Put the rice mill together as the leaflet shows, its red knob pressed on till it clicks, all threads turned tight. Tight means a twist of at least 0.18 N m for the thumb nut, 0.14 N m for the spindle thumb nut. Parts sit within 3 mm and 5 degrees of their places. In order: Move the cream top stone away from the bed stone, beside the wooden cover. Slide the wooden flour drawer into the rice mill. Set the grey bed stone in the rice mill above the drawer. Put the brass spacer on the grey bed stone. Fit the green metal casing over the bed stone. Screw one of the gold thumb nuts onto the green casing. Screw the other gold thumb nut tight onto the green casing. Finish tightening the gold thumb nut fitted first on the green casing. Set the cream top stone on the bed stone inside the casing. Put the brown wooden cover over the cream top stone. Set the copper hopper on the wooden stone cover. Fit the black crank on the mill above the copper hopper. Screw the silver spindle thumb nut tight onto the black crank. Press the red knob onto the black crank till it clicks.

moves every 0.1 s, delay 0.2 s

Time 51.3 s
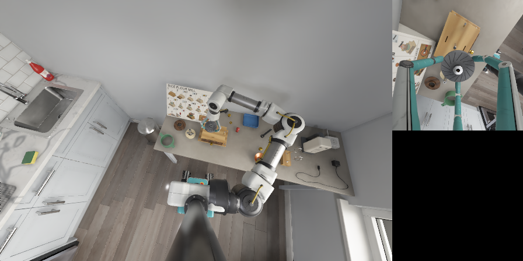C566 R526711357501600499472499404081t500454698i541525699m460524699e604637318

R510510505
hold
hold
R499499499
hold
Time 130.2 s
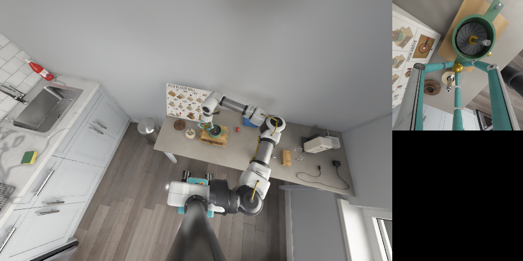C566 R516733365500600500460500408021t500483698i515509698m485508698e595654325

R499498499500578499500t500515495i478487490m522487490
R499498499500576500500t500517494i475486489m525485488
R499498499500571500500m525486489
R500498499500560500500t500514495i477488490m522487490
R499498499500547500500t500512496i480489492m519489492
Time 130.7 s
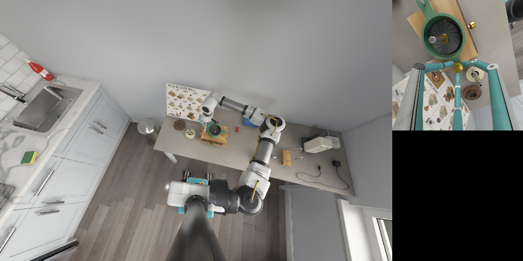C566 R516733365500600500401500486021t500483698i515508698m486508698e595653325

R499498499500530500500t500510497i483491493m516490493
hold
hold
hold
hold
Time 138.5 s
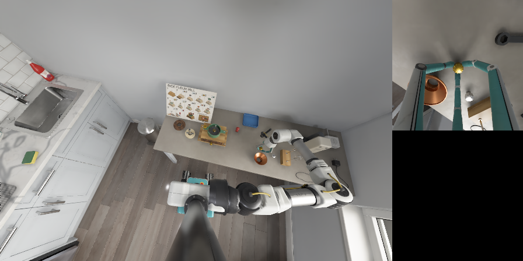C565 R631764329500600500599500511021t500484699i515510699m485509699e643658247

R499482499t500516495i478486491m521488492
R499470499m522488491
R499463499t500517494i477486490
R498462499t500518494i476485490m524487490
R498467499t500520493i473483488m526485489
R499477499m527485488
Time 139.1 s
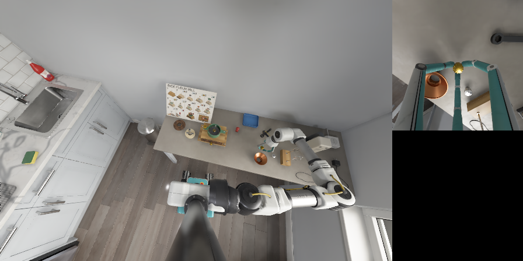C565 R631756329500600500599500511021t500484699i515510699m485509699e643657244

hold
hold
hold
hold
R488495503500493500500
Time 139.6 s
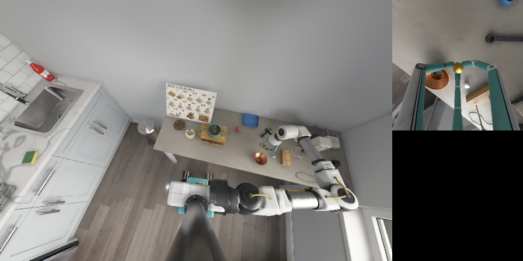C565 R631749329500600500599500511021t500484699i515509699m485509699e643656243

R477491507500485500500
R459484513500473500500
R447480518500465500500
R436476521500458500500
R431475523500455500500
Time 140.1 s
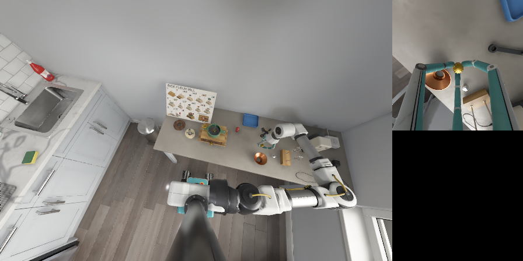C565 R624747332500600500596500527021t500484699i515509699m485509699e643656246

R429474523500453500500
R429474523500452500500
R429473523500452501500e488499552
R428473524500452501500e485497555
R428474523500452501500e482496556
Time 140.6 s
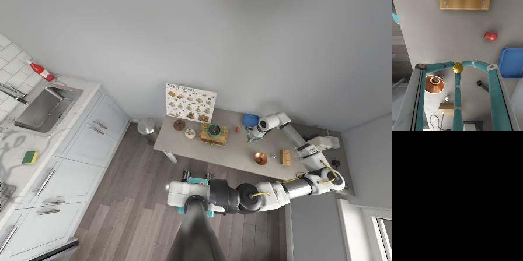C565 R596737342500600500558500581021t500484699i515509699m485509699e640658265

R428474523500452500500e477498559
R429474523500452500500
R430475523500453500500
R434483521500456500500
R441493518501461501500
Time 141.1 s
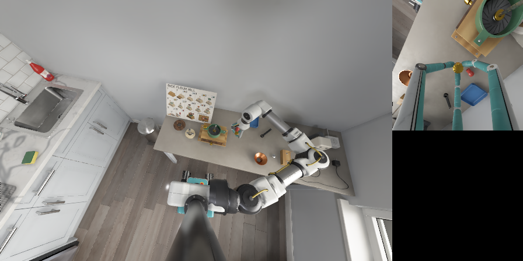C565 R569727351500600500498500600021t500484699i515509699m486509699e631657289

R458505512501473500500i472484487m527486488
R475514507501484500500
R489514502
R496509500
R498504499500499501500
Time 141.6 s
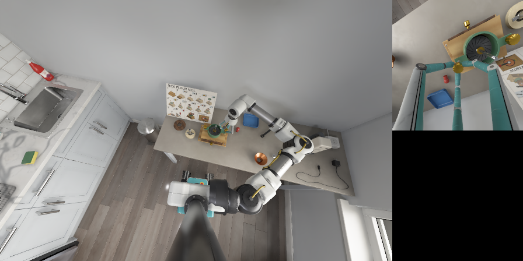C566 R554728356500600500464500593021t500484699i515510699m485509699e624658301

hold
hold
hold
hold
R498501499
R498503499
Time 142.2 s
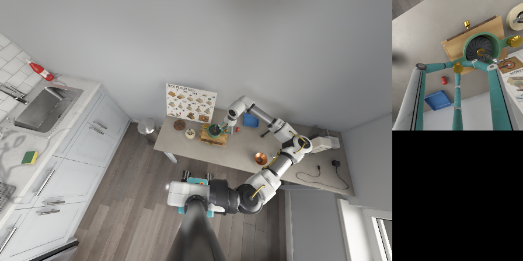C565 R554730356499600500462500593021t500484699i515510699m485509699e623659301

R498505499
R499504499
R499504499
R499503499
hold
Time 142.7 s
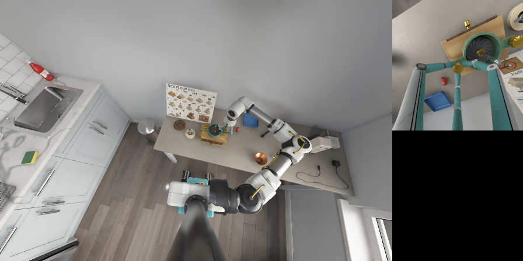C565 R554732356499600500462500593021t500484699i515510699m485509699e623660301

hold
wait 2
R498502499
R498505499500501499500
R498505499500511499500
R498503499500523499500
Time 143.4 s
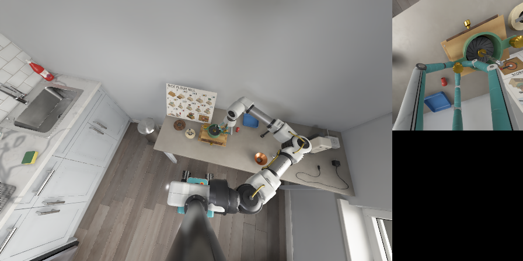C565 R554733356499600500462500593021t500484699i515510699m485509699e623661301

R498501499500540500500e501501498
R498501499500555500500
R499501499500566500500
R499501499500573500500
R499501499500576500500
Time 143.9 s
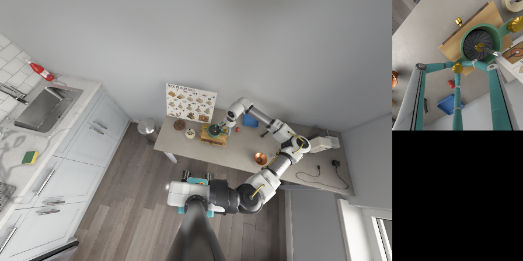C565 R554734356500600500503500600021t500484699i515509699m485508699e623661301

R499501500500577500500e501503498
R499501500500577500500
R499501500500578500500
R499501499500578500500t499520493m527487488
R499501499500578500500
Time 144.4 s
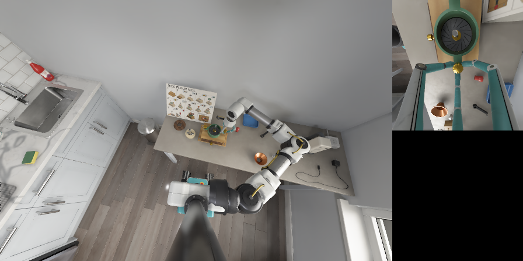C565 R554734356500600500585500552021t500484699i515509699m485509698e623662301

R499501499499578500500e501503498
R500501499499578499500
R500501499499578499500
R500501499500578499500
R500501499500578500500
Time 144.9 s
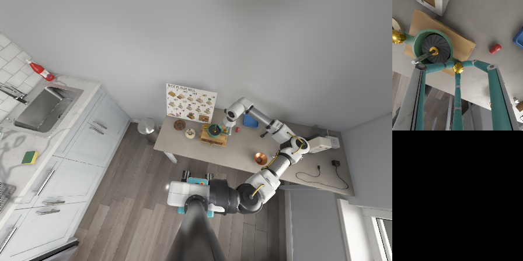C565 R553734356500600500589500454021t500484699i515509699m486509698e623663301

R500501498500578500500e502502497
R500501498500578500500
R500501498499578500500
R499500498499578500500
R499500498499578500500
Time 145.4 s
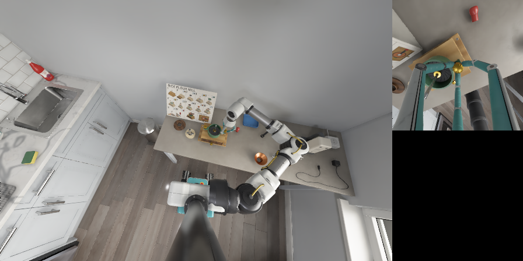C565 R554734356500600501508501400021t500484699i515509699m486509698e623664301

R499501498499578499500
R499501498499578499500
R499500498499578500500t499520493i471486487m526486489e501502498
R499500498500577500500
R499500498500575500500
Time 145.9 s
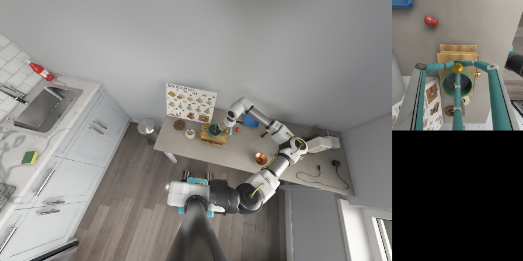C565 R554734356500600500425500433021t500484699i515509699m486509698e623666301

R498500498500571500500
R498500498500560500500
R498500498500546500500
R498500499500529500500
R498500499500516500500
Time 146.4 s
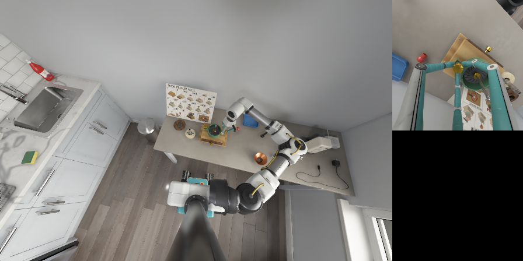C565 R554734356500600500404500529021t500484699i515510699m485508698e622667301

hold
hold
hold
hold
Rt499515495i479488491m521490492
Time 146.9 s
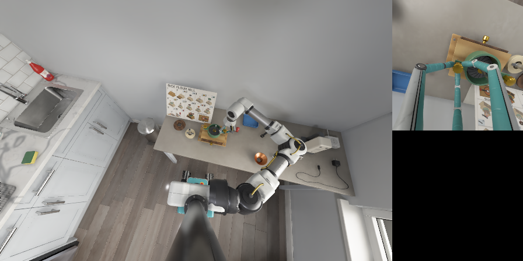C565 R554734356500600500412500547021t500484699i515510699m485508698e622667301

R498499499t500505499i493496498m507497498
R497498499t500499500i501500500m499500500
R497497499500498500500t500499500i501501500m499501500
R498497499500489500500t500499500i501501500m499501500
R498498499500476500500t500499500i502502500m499501500
R499498499500459500500t500496500i504502500m496502500
R499499499500444500500t500494499i504502500m496503500
R499499500500433500500t500495500
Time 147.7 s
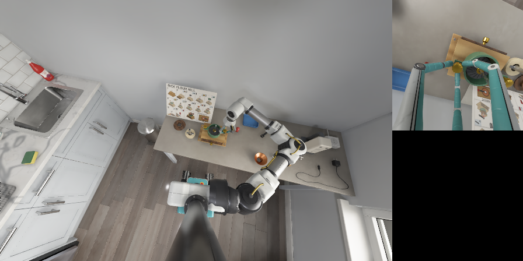C565 R553733356500600500406500534028t500480699i517511699m483510699e622667301

R499499499500427500500t500498500i502500500e501495499
R499499499500423500500
R499498499501422500500
R499499499501422500500
R499499499501422500500
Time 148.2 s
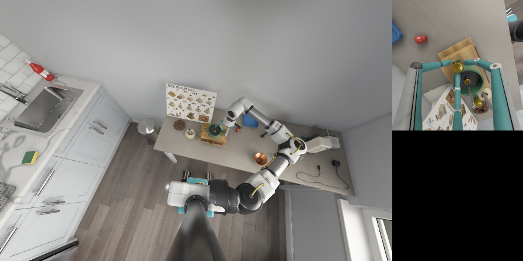C565 R553734356500600500414500448037t500475699i521512699m479512699e622666301

R498499499500421500500
R498499499500421500500e502494499
R498498499500421500500
R499499499501421500500
R499499499501422500500
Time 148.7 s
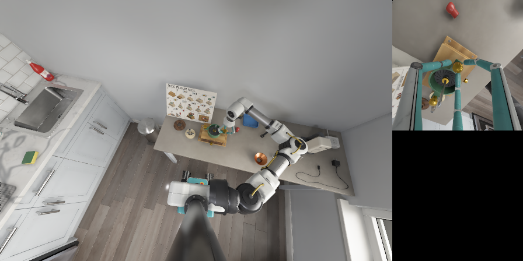C565 R553734356500600500491500400037t500475699i521512699m479512699e622665301

R499499499500422500500
R499499499500422500500
R499499499500421500500
R499499499500421500500
R499498499500421500500e502496498
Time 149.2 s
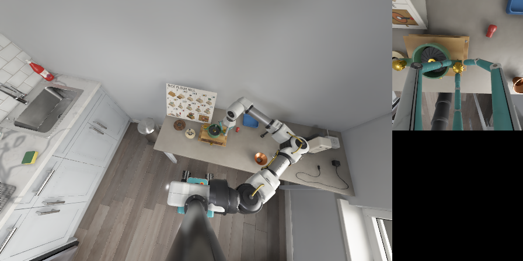C565 R553734356500600500587500450037t500475699i521512699m479512699e623663301

R499498499500421500500
R498498499500421501500
R499499499500422501500
R499499499500422501500
R499499499500422500500e503494498
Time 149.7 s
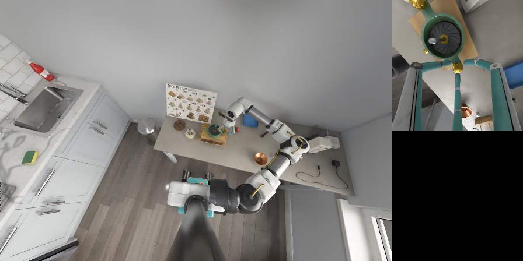C565 R553734356500600500587500550037t500475699i521512699m479512699e623663301

R499499499500422500500
R499499499500424500500
R499499499500428500500t500502501i498499501m501499501
R499499499500439500500t500507501i494497501m506496501
R498499499501453500500t500501500i499500500m501499500
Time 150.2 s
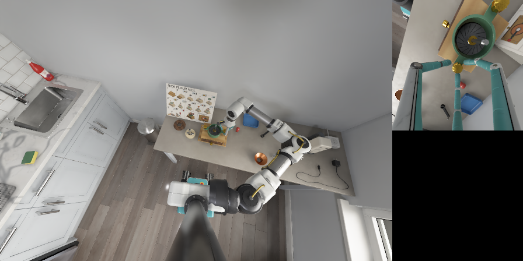C565 R553733356500600500512500599037t500475699i521512699m479512699e623660301

R498499500501471500500t500508498i490495497m510494497
Rt500516495i481489493m519489493
R499499499500496500500t500523492i472484488m528484488
R499498499500502500500t500518494i478487491m523487491
R499498499500513500500t500514495i482490493m519490493
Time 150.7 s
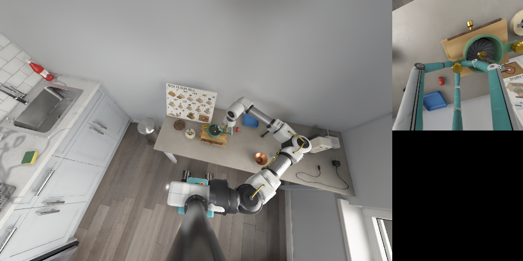C565 R553733356500600500453500588022t500482699i514509698m485508699e623660301

R499498499500525500500t500514496
R498498499500542500500
R498498499500556500500m518489493
R498498499500567500500e500501499
R498498499500573500500
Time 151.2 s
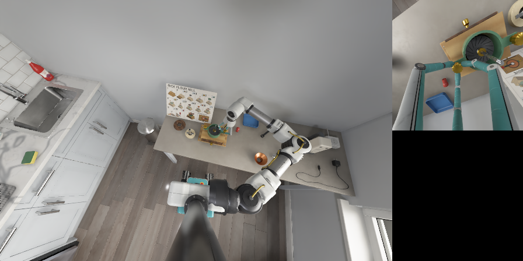C565 R553733356500600500473500596022t500483699i514509698m485509699e623661301

R498498499500577500500
R499498499500578500500
R499498499500578500500t500516495i479488492m522487491
R499498499500578500500t500515495i481489493m520488492e501502498
R498498499500578500500t500517494i478487491m523486490
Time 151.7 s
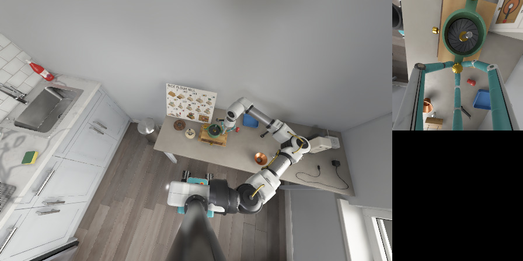C565 R553734356500600500569500572022t500483699i514509698m485509699e623662301

R498498499500579500500t500515495i480489492m520488492
R498498499500579500500t500517495i478487491m523486491
R498498499499579500500t500514495i480489492m520487492
R498498499500578500500t500516494i477487490m523486490e502500498
R498498499500578500500t500518494i475485489m525484489
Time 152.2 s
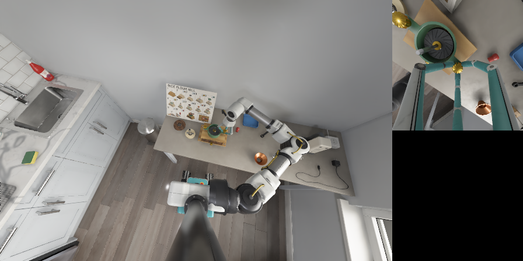C565 R553734356500600500597500477021t500483698i514509699m485509699e622664301

R498498499500578500500t500519493i473485488m527483488
R498498499500579500500
R498498499500579500500
R498498499500579500500
R498498499500578500500
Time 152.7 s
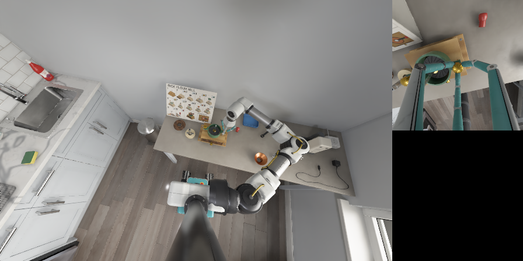C565 R553733356500600500540500408021t500483698i514509698m485509699e622663301

R498498499500578500500
R498498499499578500500e501502498
R498498499499579500500
R498498499500579500500
R498498499500578499500
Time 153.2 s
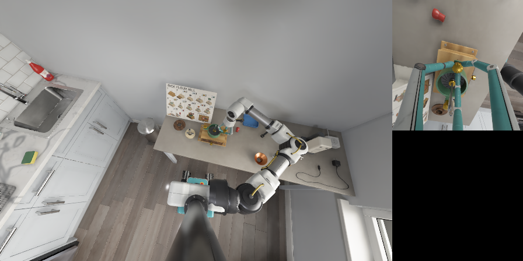C565 R553734356500600500433500425021t500483698i514509698m486509699e622665301

R498498499500576499500
R498498500500571500500
R498498499500560500500t500518494i475488490m523486490
R499497499500547500500t500520493i473487488m526484488
R499497499500530500500
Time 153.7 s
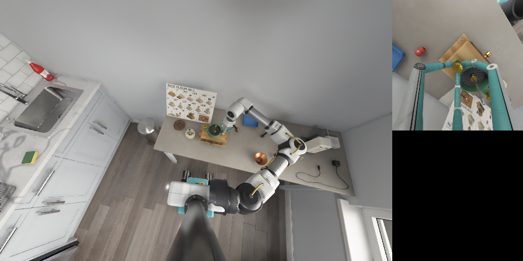C565 R553734356500600500400500507021t500483698i514508698m485508699e622667301

Rt500517495i477489491m522487491
Rt500513496i481491493m518489493
hold
Rm519489492
hold
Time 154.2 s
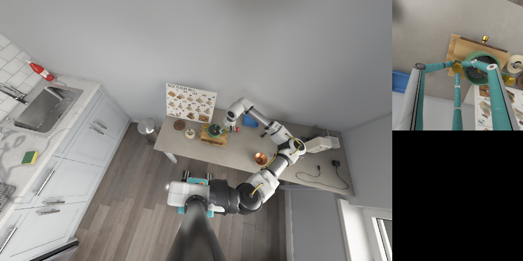C565 R553734356500600500412500547021t500483699i514509699m485508699e622668301

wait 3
R498497500
hold
hold
Rt500510497i485493495m514492495
Rt500504499i495498498m505497498
Rt500499500i501500500m499500500
Rt500499500i501501500m499501500
R499498499t500499500i501501500m498501500
Rt500499500i501501500m498501500
Rt500497500i503502500m497502500
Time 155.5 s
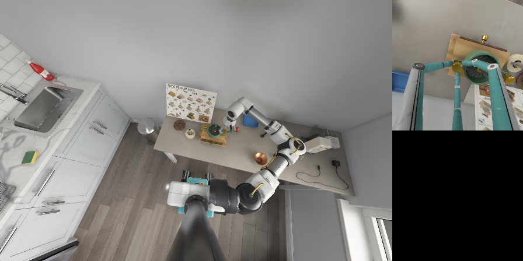C565 R553733356500600500412500548026t500480699i516509699m484509699e622668301

hold
Ri503502500m497502500
Rt500499500
Rt500499500i502501500
Rm499501500
R499499499500498500500t500499500
R499499499500489500500e501497499
R499499499500476500500
